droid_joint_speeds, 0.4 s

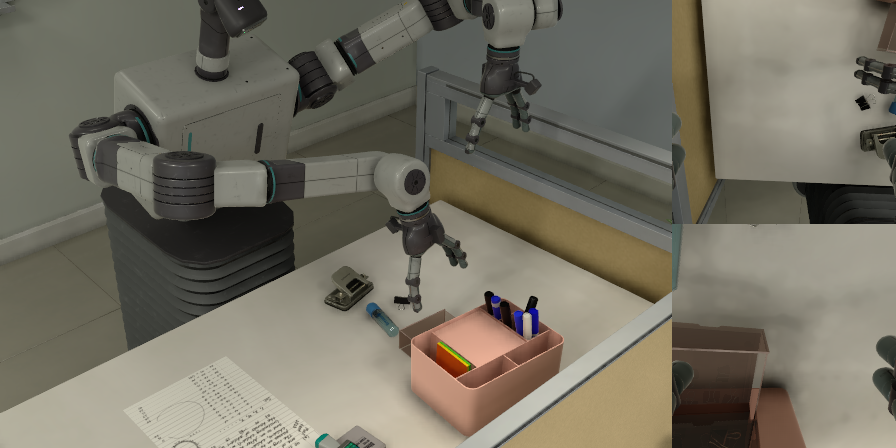R joints 119 8 -103 92 91 -64 -12, 637 131 852, 19 23 -95, -15 97 20, 120, tips 0 -69 146, 12 68 147, -12 68 147. L joints 155 51 -124 82 -63 100 -66, 595 327 1080, 0 0 -100, 0 -100 0, 126, tips 0 75 145, 12 -74 147, -12 -74 147. Torso joints 128. Camera 1560 -889 1797, -66 55 -51, 65 76 -2

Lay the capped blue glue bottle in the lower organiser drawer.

[0.17, 0.13, -0.10, 0.52, -0.04, -0.28, 0.85, 0.28, 0.000, 0.020, 0.001, 0.000, -0.035, 0.001, 0.000, -0.035, 0.001, -0.01, 0.00, 0.00, 0.00, 0.00, -0.01, 0.00, 0.00, 0.000, 0.000, 0.000, 0.000, 0.000, 0.000, 0.000, 0.000, 0.000, 0.002]
